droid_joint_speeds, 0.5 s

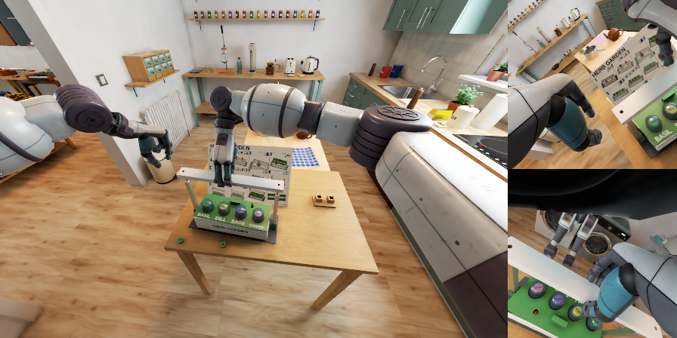R joints 104 7 -90 75 124 -100 -105, 593 154 296, 0 0 -100, -100 7 0, 38, tips 20 29 153, 33 87 155, 9 87 154. L joints 95 83 -75 121 73 -61 30, 604 396 344, 0 0 -100, -98 20 0, 15, tips 22 -34 153, 23 -83 155, 8 -55 93. Torso joints 529. Base. Camera 162 10 713, 75 9 -65, 12 -99 0

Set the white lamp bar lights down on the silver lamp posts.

[-0.03, 0.00, -0.01, -0.01, -0.01, 0.01, 0.01, 0.80, 0.003, -0.001, 0.002, 0.000, 0.000, 0.000, 0.001, -0.002, -0.001, 0.00, 0.00, 0.00, 0.00, 0.00, 0.00, 0.00, 0.87, 0.000, 0.000, 0.000, 0.000, 0.000, 0.000, 0.000, 0.000, 0.000, 0.000, 0.000, 0.000, 0.000]
